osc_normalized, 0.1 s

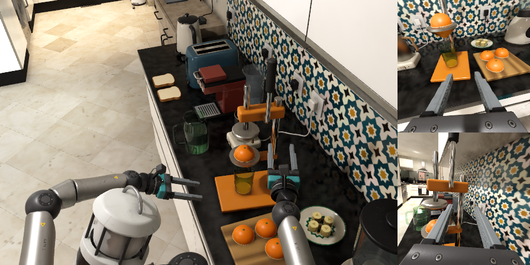R 267 -532 324, 92 -39 7, -39 -92 0, 50. L 372 -296 114, -13 -91 -40, -99 14 -1, 50. Camera -444 -113 1060, 75 -19 -64, -28 -96 -5

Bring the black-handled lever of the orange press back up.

[0.024, -0.055, -0.162, 0.036, 0.069, -0.005, -0.24, -0.001, 0.004, 0.001, 0.000, 0.000, 0.000, -0.26]
